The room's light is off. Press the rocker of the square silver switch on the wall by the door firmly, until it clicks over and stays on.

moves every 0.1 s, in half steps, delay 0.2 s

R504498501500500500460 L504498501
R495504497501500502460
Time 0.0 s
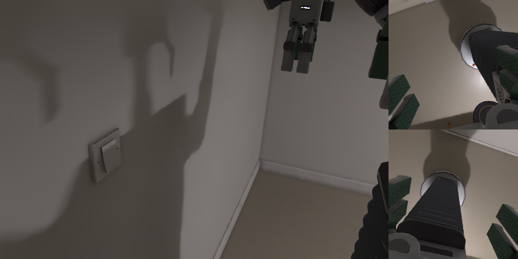C524 R553541416501600500538499592112e624501486 L554527330500600500539500592112e614498254

R483514487502500507460 L504496501
R467528475505500514460
R452538464509500521460
R439548457510500525460
R432552453511500528460e465494451
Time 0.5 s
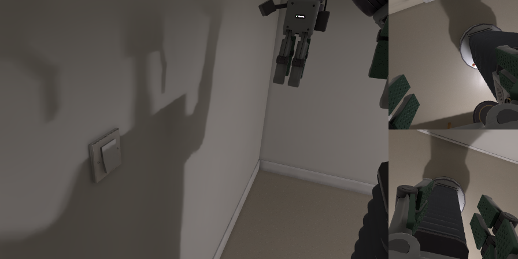C524 R548546412494600503539499592059e621501484 L554527330500600500539500592112e614498254

R428554450511500528469e463494445
R428554450511500530500e462500442
R427554454511500530500e460504440
R425554453511500530500e459506435
R425552453511500530500
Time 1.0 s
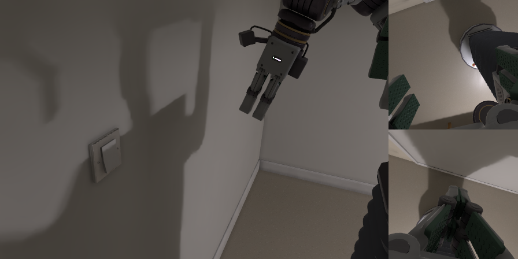C524 R528562398469594514539499592000e611500470 L554527330500600500539500592112e614498254

R425552455511498530500
R423552457510498532500
R422550459510500532500
R419548462511500530500
R416546465511500530500
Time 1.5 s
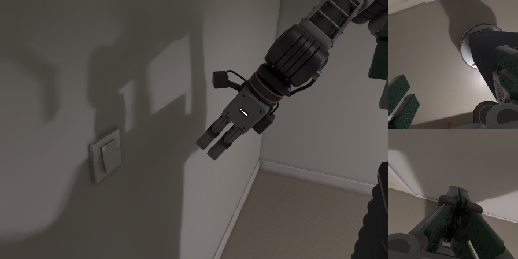C524 R506577386446581523539499592000e600504450 L554527330500600500539500592112e614497254

R418540474511498528500e455568443
R422532483509498527500e449588472
R435522497506500522500e457584489
R453508506506500516500e472564497
R475500510503500511500e485538500
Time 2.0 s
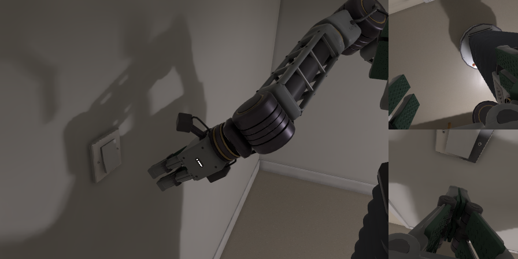C524 R483589378428563530539500592000e589520434 L554527330500600500539500592112e614497255

hold
hold
hold
hold
hold
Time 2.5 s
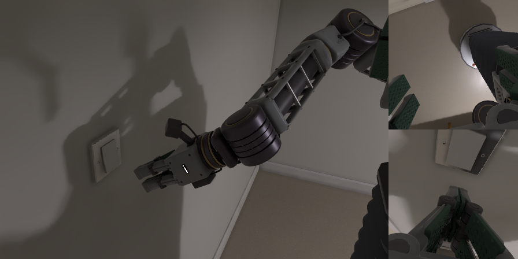C524 R478590378424557532539500592000e585528434 L554527330500600500539500592112e614498254

R501496502
R503494503
R505494503
hold
hold
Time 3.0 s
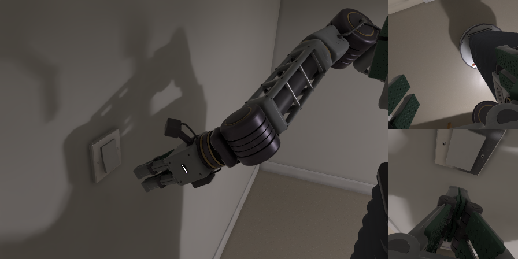C524 R477590379425557532539500592000e585528434 L554527330500600500539500592112e614498255

hold
R488498505
R471498509
R462498511e486540490
R461498513e485546494
R467500514e490536491
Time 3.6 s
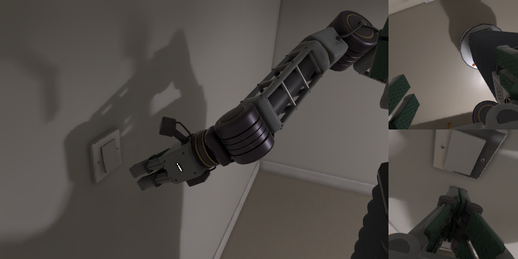C524 R474590380425557532539500592000e584529433 L554527330500600500539500592112e614498255

R476498512e494524490
R485494510
R490494508
R487494509
R490498508
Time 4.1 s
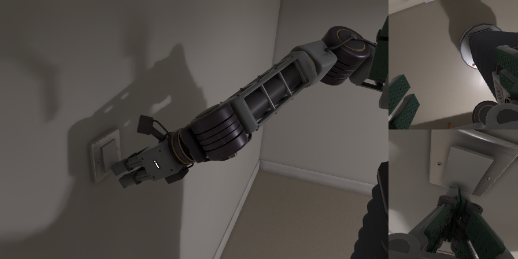C524 R466591382425558532539500592000e582537432 L554527330500600500539500592112e614497254

R487498509
R485498510
hold
hold
R499498504500498500500
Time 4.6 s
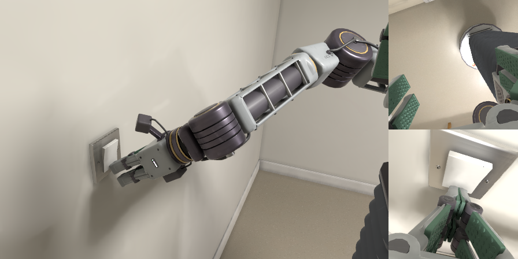C524 R465590383425557532539500592000e582538430 L555527330500600500539500592112e614497255

R516498496500498500540
R539498487500500500540
R559496479500500500540
R566490476500500500540
R564492476500500500540
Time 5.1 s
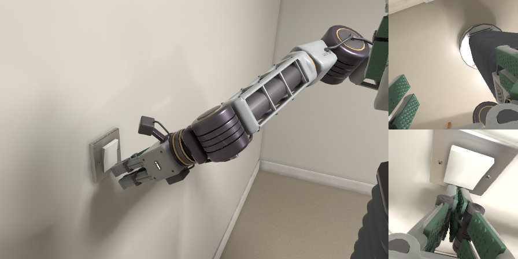C524 R467591381424557532539500592010e582535433 L552527330501600500539500592112e613497255

R557496480500500500540
R545500485501500498540
R532498490501500498540
R522498494500502500525
hold
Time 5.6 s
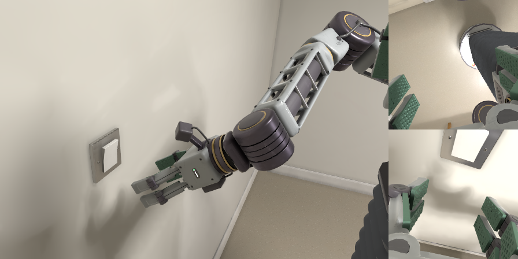C524 R483590375424557531538500592088e584529436 L554527330500600500539500592112e614497254

R508496500500500500500
hold
R504496501
hold
hold
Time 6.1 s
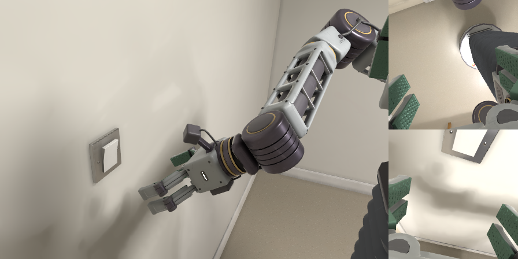C524 R485590374424557532539500592112e585528436 L554527330500600500539500592112e614497254

hold
R504496499
hold
hold
hold
hold
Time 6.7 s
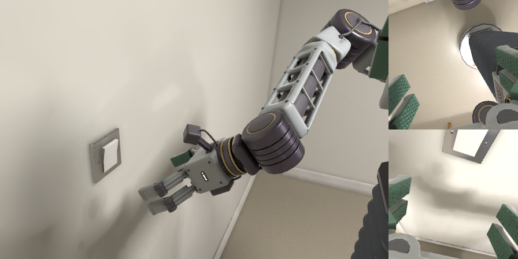C524 R485590374424557532539500592112e585528435 L554527330500600500539500592112e614497254

hold
hold
hold
hold
hold
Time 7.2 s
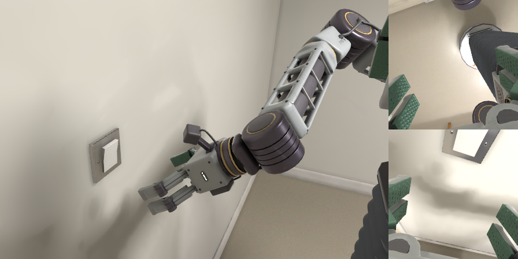C524 R485590374424557532539500592112e585528435 L554527330500600500539500592112e614497254

hold
hold
hold
hold
hold
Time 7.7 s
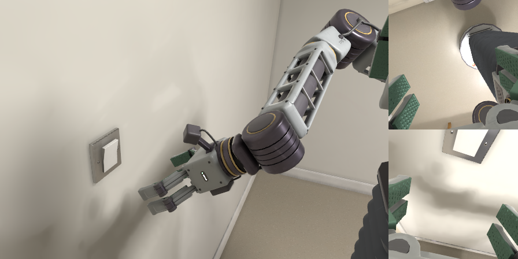C524 R485590374424557532539500592112e585528435 L554527330500600500539500592112e614497254

done
